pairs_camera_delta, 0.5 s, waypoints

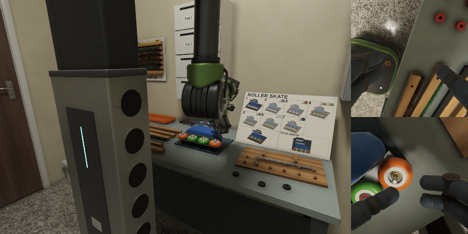R 208 78 909, 6 98 18, 40 15 -91, 22, tips 0 -20 130, 12 19 130, -12 19 130. L -416 -13 1094, 3 97 26, 36 -25 90, 65, tips 0 42 146, 12 -40 147, -12 -41 146. Base. Camera 426, -3 -97 -26

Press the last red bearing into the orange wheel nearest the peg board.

R: position x=+121 y=+52 z=-90 rotation rx=-11.0 ry=+28.8 rz=+5.3 grip=+1 thumb thumb_x=+0 thumb_y=+0 thumb_z=+0 index index_x=+0 index_y=+0 index_z=+0 middle middle_x=+0 middle_y=+0 middle_z=+0 | L: rotation rx=-0.2 ry=+0.4 rz=+0.2 grip=+1 thumb thumb_x=+0 thumb_y=+0 thumb_z=-1 index index_x=+0 index_y=+0 index_z=+0 middle middle_x=+0 middle_y=+0 middle_z=+0 | base forward=+0 left=+0 turn_left=-0.1
